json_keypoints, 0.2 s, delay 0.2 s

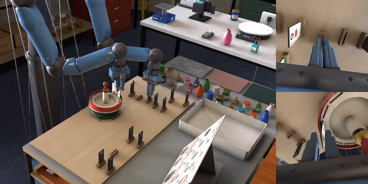R 404 65 146, -4 9 -100, -49 -87 -5, 18. L 487 230 69, 0 -10 -100, -100 -1 1, 6. Base. Camera 1314 -1081 1066, -48 69 -54, 80 60 6
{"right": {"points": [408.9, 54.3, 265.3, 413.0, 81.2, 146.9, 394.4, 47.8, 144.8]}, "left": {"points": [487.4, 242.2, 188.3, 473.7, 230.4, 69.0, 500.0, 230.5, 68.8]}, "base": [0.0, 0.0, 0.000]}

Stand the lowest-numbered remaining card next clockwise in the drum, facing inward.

{"right": {"points": [421.9, 12.8, 302.0, 442.0, 47.5, 187.3, 420.8, 16.3, 180.5]}, "left": {"points": [486.4, 239.9, 214.8, 476.0, 228.2, 95.4, 496.3, 228.3, 95.4]}, "base": [0.1, 0.1, 0.000]}
